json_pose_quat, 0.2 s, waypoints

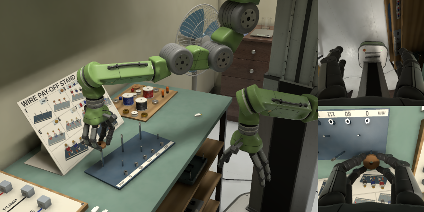R 618 -404 110, 0 0 -100, 99 12 0, 23, tips 19 -18 146, 18 21 146, -18 21 146, -18 -19 146. L 387 35 71, 0 0 -100, 0 -100 0, 126, tips 18 74 147, 18 -74 147, -18 -74 147, -18 74 147. Base. Camera 1205 430 748, -65 -61 -45, -67 74 -3
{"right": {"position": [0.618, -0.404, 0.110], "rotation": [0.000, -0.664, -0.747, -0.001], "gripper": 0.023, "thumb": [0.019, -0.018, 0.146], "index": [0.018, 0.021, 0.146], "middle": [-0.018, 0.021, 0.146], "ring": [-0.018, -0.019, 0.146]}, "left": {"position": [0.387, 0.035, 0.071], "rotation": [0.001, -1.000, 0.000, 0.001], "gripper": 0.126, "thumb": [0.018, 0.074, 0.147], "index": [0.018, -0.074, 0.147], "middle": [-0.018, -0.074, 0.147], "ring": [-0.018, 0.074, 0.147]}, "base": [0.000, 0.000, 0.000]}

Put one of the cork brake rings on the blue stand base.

{"right": {"position": [0.618, -0.403, 0.102], "gripper": 0.008, "thumb": [0.018, -0.015, 0.146], "index": [0.019, 0.019, 0.145], "middle": [-0.017, 0.017, 0.145], "ring": [-0.017, -0.016, 0.145]}, "left": {"rotation": [0.000, -1.000, 0.000, 0.001]}}
